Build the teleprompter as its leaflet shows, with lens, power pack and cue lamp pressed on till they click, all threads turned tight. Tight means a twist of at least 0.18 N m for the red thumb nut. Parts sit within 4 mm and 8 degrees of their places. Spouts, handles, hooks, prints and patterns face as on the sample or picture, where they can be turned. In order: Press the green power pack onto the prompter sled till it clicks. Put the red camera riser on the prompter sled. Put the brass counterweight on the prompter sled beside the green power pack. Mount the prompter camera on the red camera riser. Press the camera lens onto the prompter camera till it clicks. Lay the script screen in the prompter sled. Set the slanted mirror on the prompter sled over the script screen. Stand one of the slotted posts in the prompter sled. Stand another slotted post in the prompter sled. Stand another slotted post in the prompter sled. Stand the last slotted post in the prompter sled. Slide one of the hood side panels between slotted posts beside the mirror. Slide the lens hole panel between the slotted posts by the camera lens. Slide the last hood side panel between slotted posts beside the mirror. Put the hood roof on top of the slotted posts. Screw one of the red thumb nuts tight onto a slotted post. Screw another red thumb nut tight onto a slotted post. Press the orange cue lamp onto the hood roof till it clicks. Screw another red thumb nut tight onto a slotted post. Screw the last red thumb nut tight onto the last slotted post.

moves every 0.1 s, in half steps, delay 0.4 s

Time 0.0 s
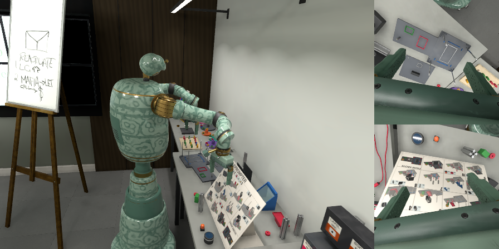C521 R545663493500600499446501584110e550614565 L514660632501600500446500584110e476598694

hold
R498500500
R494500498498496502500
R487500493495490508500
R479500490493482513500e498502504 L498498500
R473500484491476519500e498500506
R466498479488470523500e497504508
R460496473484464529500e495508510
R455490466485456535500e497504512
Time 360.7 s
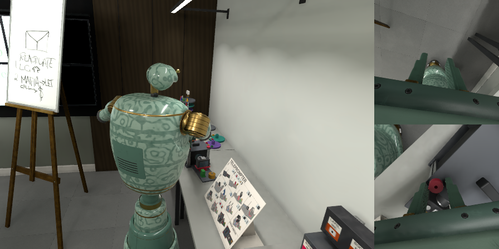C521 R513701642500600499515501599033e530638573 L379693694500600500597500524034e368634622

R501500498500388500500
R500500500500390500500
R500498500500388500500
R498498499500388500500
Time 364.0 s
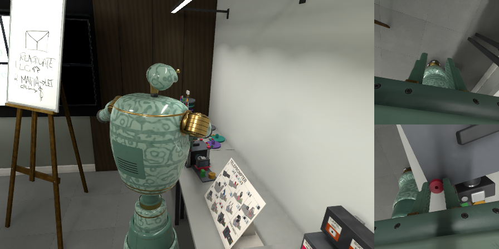C521 R512701642500600499599500511025e531635574 L379693694500600501597500524034e368634622

R502500501500616500500
R502500501500616500500
R502500501500616500500
R502500501500616500500
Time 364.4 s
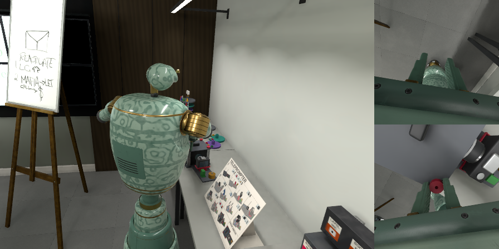C521 R512701642500600499582499443025e531635574 L379693694500600501597500524034e368634622

R502500501500614500500
R502500501500614500500e499494502
R502500501498616499500
R502500501498616499500
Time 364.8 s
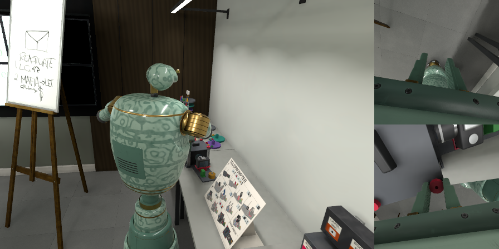C521 R512701642500600499514499401025e531636574 L379693694500600501597500524034e368634622

R502500501498616499500
R502500501498614499500
R502500501500616500500
R502500501500616500500
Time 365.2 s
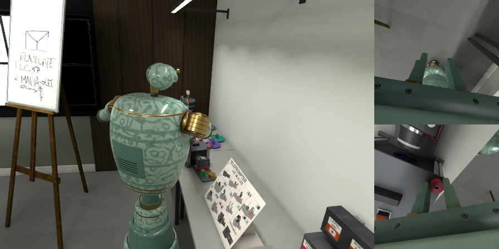C521 R512701642500600499429499429025e531635574 L379693694500600501597500524034e368634622

R502500501500614500500e502498501
R502500501500614500500
R502500501500616500500
R502500501500616500500
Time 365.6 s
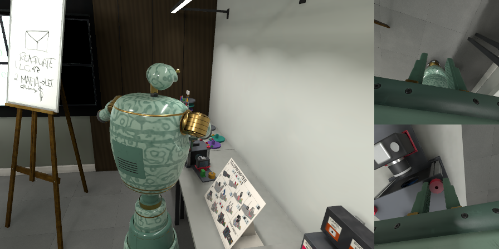C521 R512702642500600499400500504025e530636573 L379693694500600501597500524034e368634622

R502500501500614500500
R502500501500614500500
R502500501500616500500
R502500501500616500500e501498503
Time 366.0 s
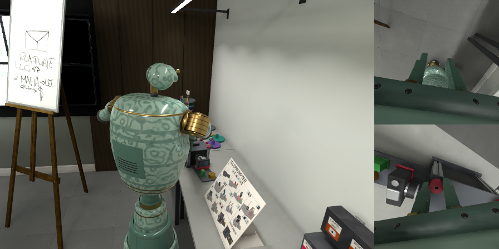C521 R512702642500600499435501576025e530637573 L379693694500600501597500524034e368634622

R502500501500608500510
R502500501500572500509
R500500500500526500500
R499498497500464500500
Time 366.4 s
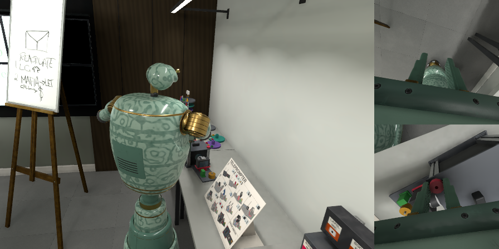C521 R512702642500600499512501599025e530637573 L379693694500600501597500524034e368634622

R499498497500416500500
R500498500500392500500
R500498500500388500500
R500498500500388500500
